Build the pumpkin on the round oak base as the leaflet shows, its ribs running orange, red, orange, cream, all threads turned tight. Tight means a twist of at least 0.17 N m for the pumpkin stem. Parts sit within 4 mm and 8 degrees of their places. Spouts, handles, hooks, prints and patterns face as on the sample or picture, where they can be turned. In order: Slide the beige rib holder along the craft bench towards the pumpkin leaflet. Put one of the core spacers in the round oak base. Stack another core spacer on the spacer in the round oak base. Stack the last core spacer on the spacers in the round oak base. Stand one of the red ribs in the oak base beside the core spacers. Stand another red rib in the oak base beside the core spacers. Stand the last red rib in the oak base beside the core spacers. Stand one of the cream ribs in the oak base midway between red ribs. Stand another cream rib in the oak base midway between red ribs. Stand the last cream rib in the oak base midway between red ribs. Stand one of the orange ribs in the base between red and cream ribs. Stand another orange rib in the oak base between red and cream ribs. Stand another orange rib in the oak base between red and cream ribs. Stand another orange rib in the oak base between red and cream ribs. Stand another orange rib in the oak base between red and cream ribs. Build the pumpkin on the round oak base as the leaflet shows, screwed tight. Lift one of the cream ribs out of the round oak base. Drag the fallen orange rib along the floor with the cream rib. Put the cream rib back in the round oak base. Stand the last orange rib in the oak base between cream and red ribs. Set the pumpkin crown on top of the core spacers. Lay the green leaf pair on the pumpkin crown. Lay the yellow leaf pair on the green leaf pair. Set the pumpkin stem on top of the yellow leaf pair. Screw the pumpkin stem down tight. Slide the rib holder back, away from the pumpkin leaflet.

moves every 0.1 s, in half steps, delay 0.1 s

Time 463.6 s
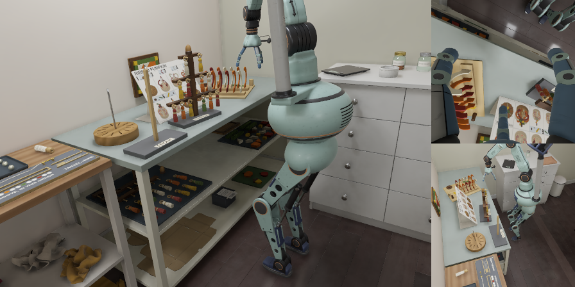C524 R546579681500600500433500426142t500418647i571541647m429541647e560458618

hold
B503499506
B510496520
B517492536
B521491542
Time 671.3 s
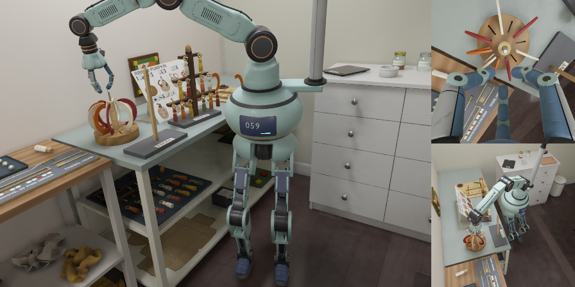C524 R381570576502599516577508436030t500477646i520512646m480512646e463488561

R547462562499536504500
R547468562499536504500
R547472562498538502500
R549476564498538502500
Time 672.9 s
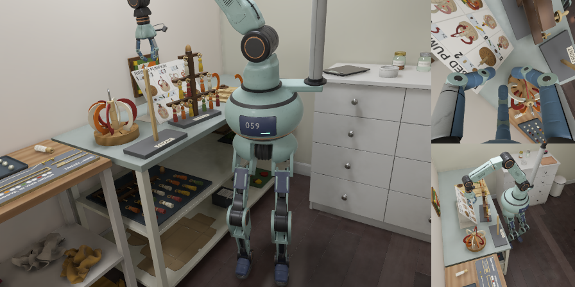C524 R424554629504600507478508403030t500477646i520512646m480512646e490463581

R558494560500538500500
R560494560500538500500
R560496558500536500500
R562496557500536500500
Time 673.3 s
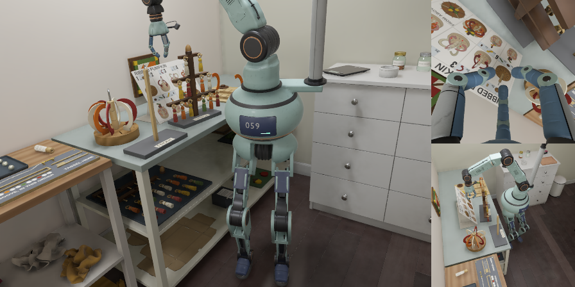C524 R437552642505600505451507413030t500477646i520512646m480512646e496461586

R560496558500536500500
R562498557500538498500
R563500555500538498500
R565500553500538500500
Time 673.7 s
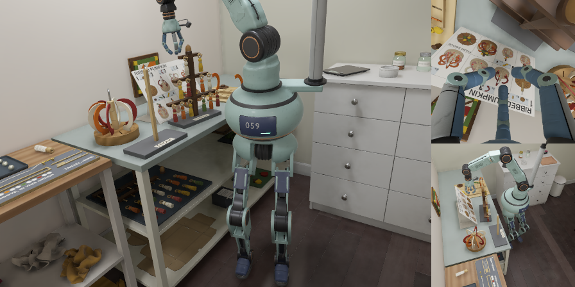C524 R450552654506600503429506430030t500477646i520512646m480512646e501460592

R565502553500538500500
R565502553500536498500
R565502553500536498500
R567504552500536498500
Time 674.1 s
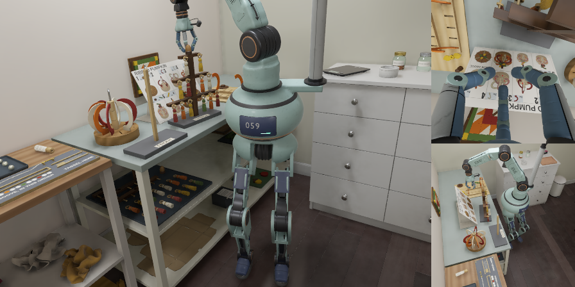C524 R465552666507600500412506452030t500477646i520512646m480512646e506460598

R569506552499538496500
R571508550501538496500
R571510550502538498500
R570512548502536498500
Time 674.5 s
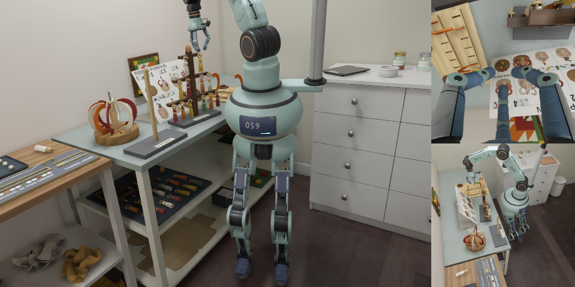C524 R482554678508600498402507483030t500477646i520512646m480512646e512461606

R570516548499536496500
R569518544501536496500
R571522543501538496500
R571526541501538496500
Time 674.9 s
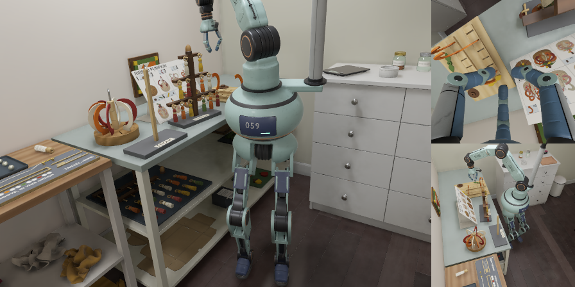C524 R495557687509599496401509507030t500477646i520512646m480512646e515463612

R571534539501536496500
R572542537501536496500
R574552535501538496500
R571564529503536495500
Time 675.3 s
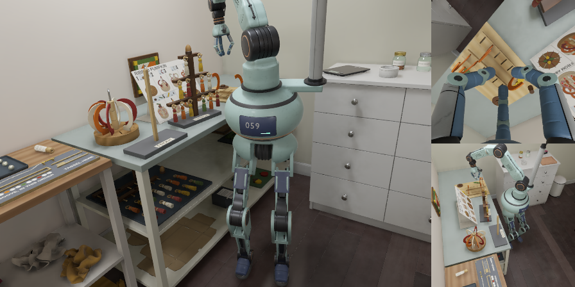C524 R513566696510599493408512538030t500477646i520512646m480512646e522469623

R563574522503532495500
R547572511502524498500
R532566506502514498500
R516550501502506498500
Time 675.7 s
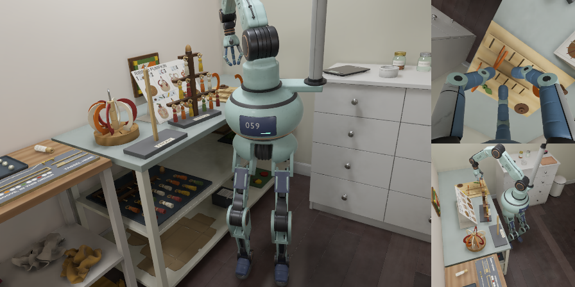C524 R524582699511599492417514554030t500477646i520512646m480512646e526475631

R508536498502502500500
R502518498
hold
hold
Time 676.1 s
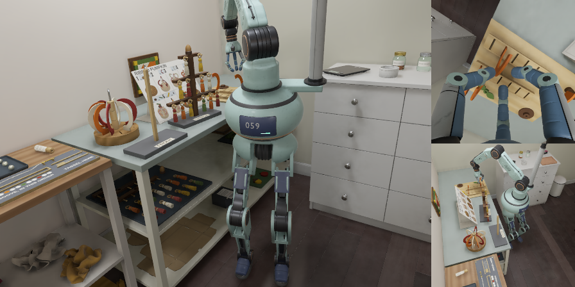C524 R525587699511599492418513555030t500477646i520512646m480512646e526477633

hold
R502512500
R504524499500502498500
R506532499
R504534497500500500500
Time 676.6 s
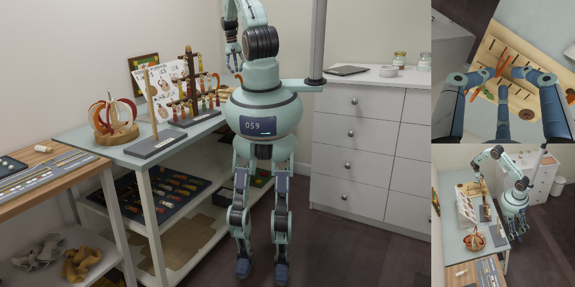C524 R525590699512599492418514556030t500477646i520512646m480512646e526479634

R502530498
R502522498
R500512500
R500504500
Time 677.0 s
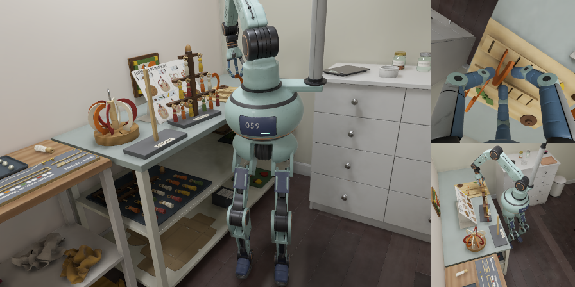C524 R526596698512599492418514555030t500477646i520512646m480512646e526480636

hold
Rt500505500i497498500m504498500
hold
Rt500505500i497498500m504497500
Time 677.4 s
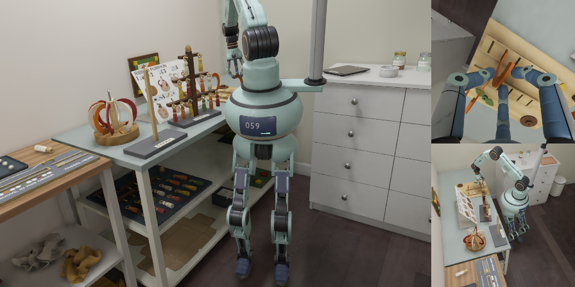C524 R526596698511599492418514555024t500481646i518511646m482510647e526481636

Rt500505500i496498500m504497500
Rt500505500i497498500m504497500
Rt500505500i496498500m504498500
Rt500505500i496498500m505498500
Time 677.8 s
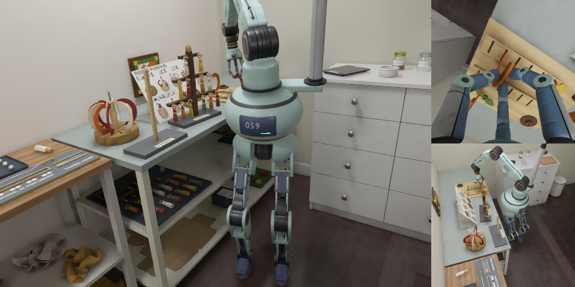C524 R526596698511599492418514555015t500486646i515509646m486508647e526481636

Rt500505500i496498500m505498500
Rt500499500i496497500m505497500
Ri496497500m505496499
Rt500499499i496497500m506496499
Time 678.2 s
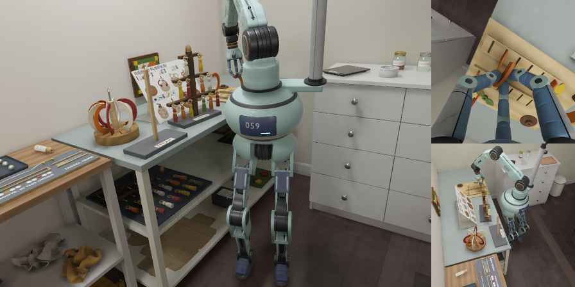C524 R526596698511599492418514555009t500488647i511507647m490507648e526481636

Ri495497500m505496499
Ri495497500
Ri497498499m502498499
Rt500508497i492495494m510494494
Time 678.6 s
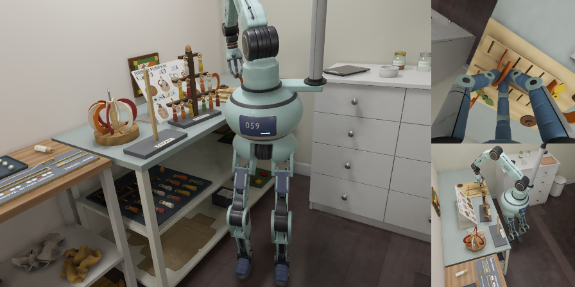C524 R526596698511599492418514555004t500486647i507504648m493504648e526481636

Rt500514493i484491488m517490488
Rt500518490i479488484m523487483
R500494500m522487483
R500486500
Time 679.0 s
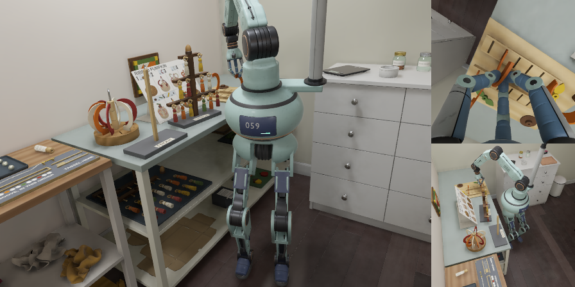C524 R526596698511599492418514555001t500488646i506504646m495503647e526481636

R498476502t500517491
R498472502
R500474500
R500480500
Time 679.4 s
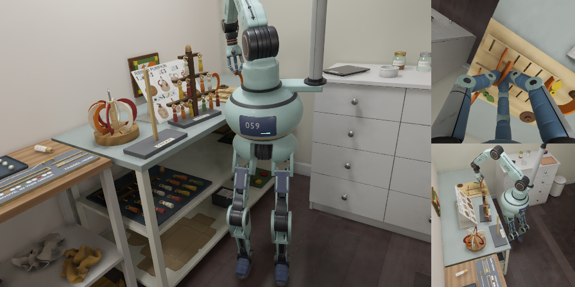C524 R526590699511599492418514555000t500488646i506503646m496503646e526478634

R500488500
hold
hold
hold
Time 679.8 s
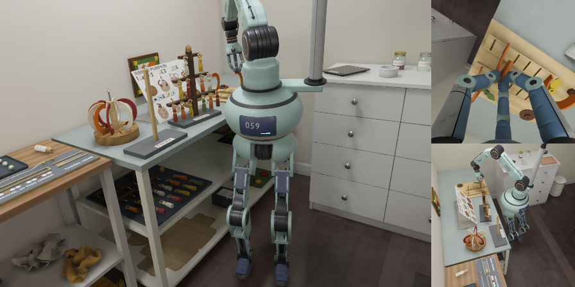C524 R526589699511599492418514555000t500488646i506503646m496503646e526477633

R494484499
R487466494500498500500
R467448486500496502500
R447438478501494504500
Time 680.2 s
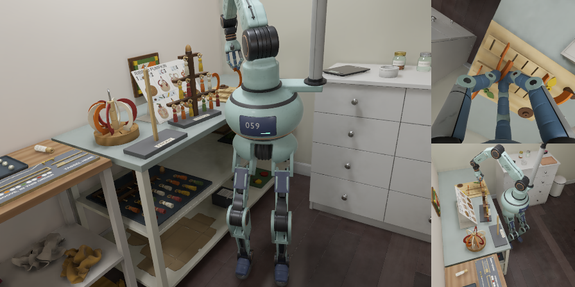C524 R522582697511599493417513554000t500488646i506503646m496503646e525474630

R432432472501492506500
R425432468501490506500
R422432466501490506500
R420432466501490506500
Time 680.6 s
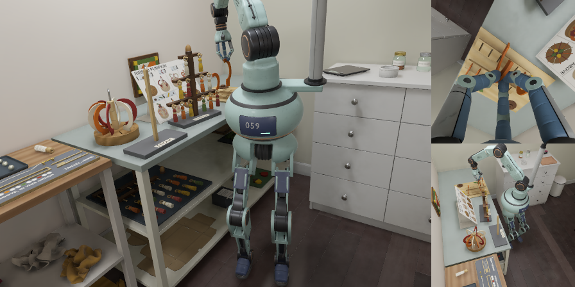C524 R508569692508600495414510549000t500488646i506503646m496503646e521468622

R420434464501490506500
R418436465501488506500
R420438464501488506500
R418438463501488506500
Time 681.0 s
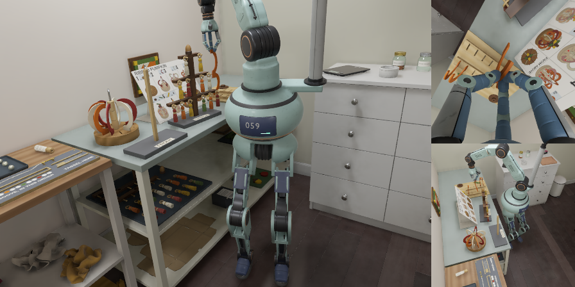C524 R491555684504600497409505542000t500488646i506503646m496503646e516463611

R419438461502486508500
R421438460502486508500
R419438459503486507500
R419442459503484507500
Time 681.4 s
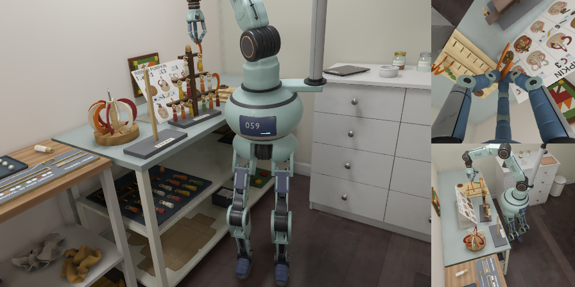C524 R471540674499600499405500532000t500488646i506503646m496503646e512459601

R419444459502482508500
R417448459503482507500
R412454458503482507500
R410460456503480507500
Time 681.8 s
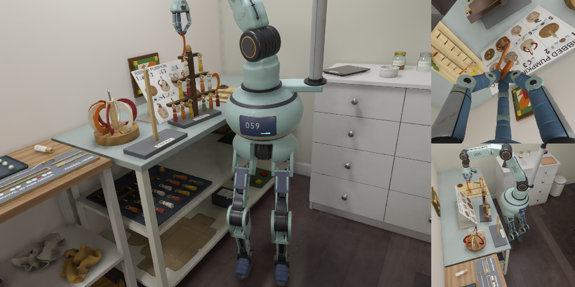C524 R455529666495600502402495520000t500488646i506503646m496503646e509458596

R405466459505480507500
R401474462506480509500
R398484465506482509500
R396490467508482509500
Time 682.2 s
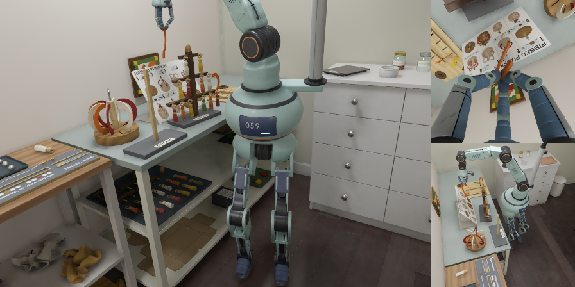C524 R434522658489599504401489505000t500488646i506503646m496503646e502460593

R394496469507482507500
R394502469507482507500
R394510469507484507500
R398514469507484507500
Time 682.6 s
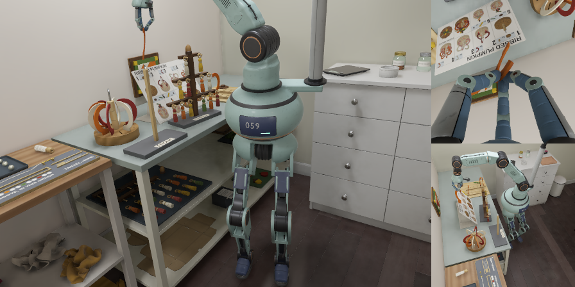C524 R411522651484598508402485491000t500488646i506503646m496503646e491467594

R399522464507482505500
R401528462507482505500
R406536457507482503500
R413542449506482501500
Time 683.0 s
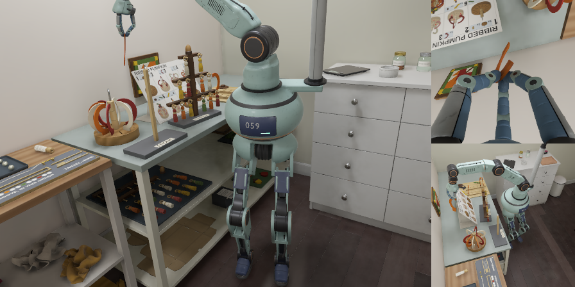C524 R389527643481597511404483478000t500488646i506503646m496503646e477478594

R424552443506482499500
R437560437505482495500
R450566430503484493500
R464570428500484492500
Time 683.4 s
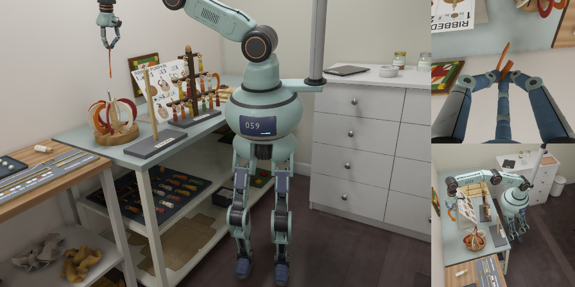C524 R373539630482598513407488464000t500488646i506503646m496503646e465492592

R477574425500484490500
R486576425498486488500
R494580426498486488500
R501580429498488488500
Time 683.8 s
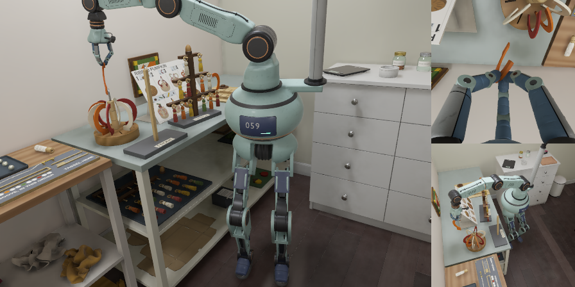C524 R369558612490599510412496453000t500488646i506503646m496503646e458499582

R508576433496490489500
R509574439496490491500
R507568454497492493500
R508562468499496494500
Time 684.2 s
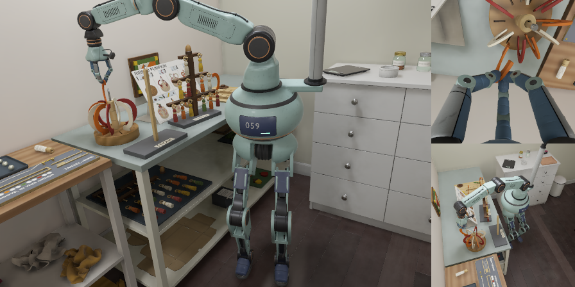C524 R370572600496600508415501447000t500488646i506503646m496503646e457501577

R505550485499498496500
R501536496
R500518500
R500506500
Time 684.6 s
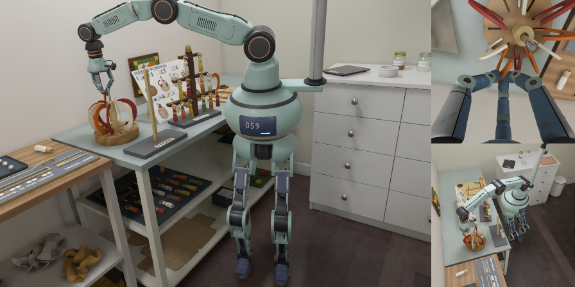C524 R371582597498600507416503446000t500488646i506503646m496503646e455504575

hold
hold
R500502500
R500506500
R500510500
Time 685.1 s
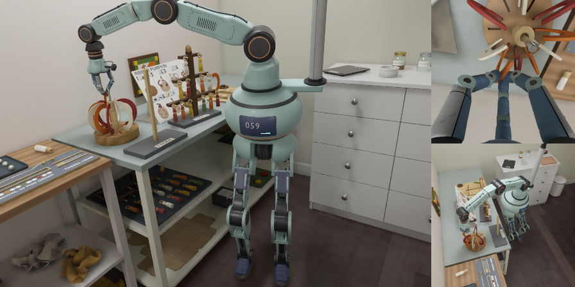C524 R371583597498600507416502446000t500488646i506503646m496503646e455504575

R502512500
R502510498
R500510498
R500510500
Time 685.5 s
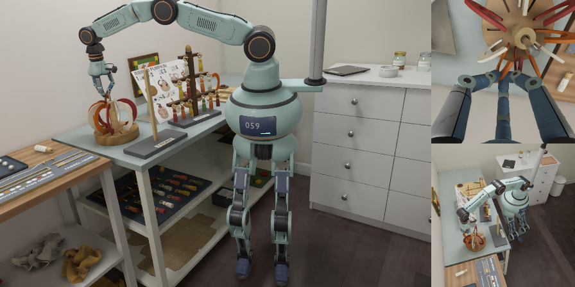C524 R371585597498600507416502446000t500488646i506503646m496503646e455505575

R500510500
R500512500
R500500500
hold
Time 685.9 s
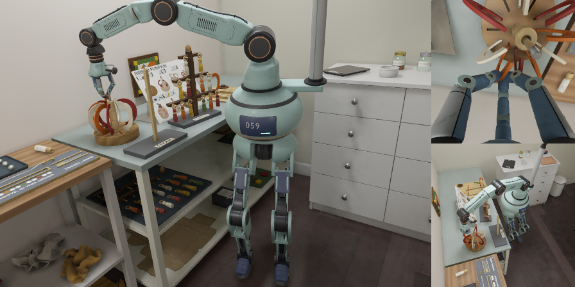C524 R371586597498600507416502446000t500488646i506503646m496503646e455505575

hold
hold
hold
hold
